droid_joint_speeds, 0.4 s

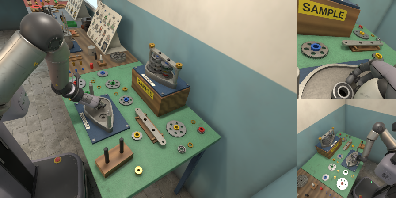R joints 136 -10 45 134 61 59 15, 382 51 42, 27 37 -89, 79 -61 0, 19, tips 14 17 91, 14 59 92, 5 38 53, -8 36 47. Torso joints 660. Base. Camera 369 -567 636, 30 68 -67, 94 -32 10

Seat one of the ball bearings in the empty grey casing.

[0.01, 0.02, 0.00, 0.04, -0.02, 0.01, 0.02, 0.95, 0.000, 0.015, -0.008, 0.002, -0.012, -0.008, 0.000, 0.000, 0.000, 0.000, 0.000, 0.000, 0.000, 0.000, 0.000, 0.000]
